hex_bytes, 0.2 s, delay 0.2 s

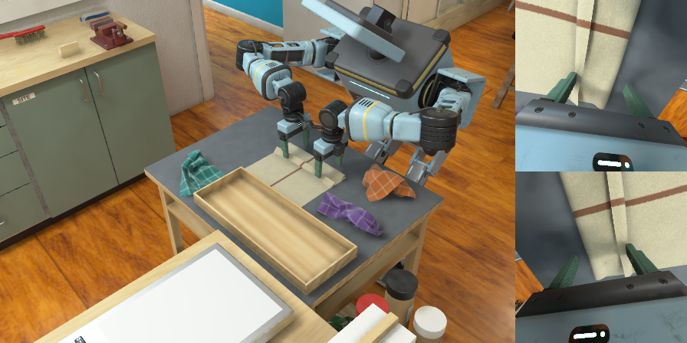R 74 1016 1413, 5 100 -4, -76 1 -65, 85. L 172 1016 1300, -4 100 5, 77 0 64, 85. Base. Camera 1890, -4 62 79, 100 6 0

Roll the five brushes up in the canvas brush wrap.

80181D8008008008003938017E27F580080080039C800800800
